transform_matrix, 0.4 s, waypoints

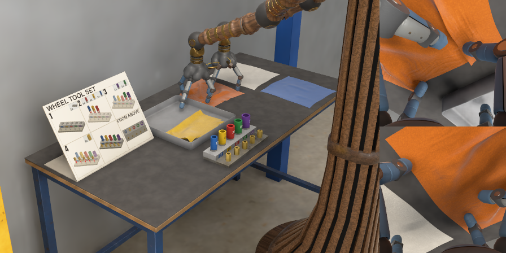R 723 -216 18, 0 0 -100, 99 14 0, 140, tips 0 -80 178, 146 0 157, 0 80 179, -146 0 157. L 736 -17 17, 1 0 -100, -99 -16 -1, 98, tips 0 59 178, 137 0 165, 0 -58 178, -137 0 165. Base. Camera -778 1902 1166, 56 -69 -47, -78 -63 0
right matrix: -0.135 0.991 0.004 0.723 0.991 0.135 0.000 -0.216 -0.001 0.004 -1.000 0.018; gripper: 0.140; thumb: 0.000 -0.080 0.178; index: 0.146 0.000 0.157; middle: 0.000 0.080 0.179; ring: -0.146 0.000 0.157
left matrix: 0.158 -0.987 0.007 0.736 -0.987 -0.158 0.003 -0.017 -0.002 -0.008 -1.000 0.017; gripper: 0.098; thumb: 0.000 0.059 0.178; index: 0.137 0.000 0.165; middle: 0.000 -0.058 0.178; ring: -0.137 0.000 0.165
base: 0.000 0.000 0.000

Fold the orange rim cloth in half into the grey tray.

right matrix: -0.135 0.991 0.003 0.723 0.991 0.135 -0.001 -0.216 -0.001 0.003 -1.000 0.018; thumb: 0.000 -0.080 0.179; middle: 0.000 0.079 0.179
left matrix: 0.158 -0.987 -0.002 0.734 -0.987 -0.158 0.003 -0.017 -0.003 0.002 -1.000 0.015; gripper: 0.128; thumb: 0.000 0.074 0.179; index: 0.146 0.000 0.157; middle: 0.000 -0.075 0.179; ring: -0.144 0.000 0.160
